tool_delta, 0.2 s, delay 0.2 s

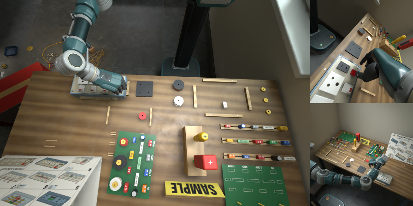R -166 587 276, 0 100 -1, 100 0 -6, 14, tips 15 26 124, 15 67 125, 6 44 74, -10 40 66, -22 39 60. Base. Camera 667, 0 95 33, 100 -1 0

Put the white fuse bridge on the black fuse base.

R492598498500500496501t500499500i500500501m500500500r500500500l500500500 B500500500
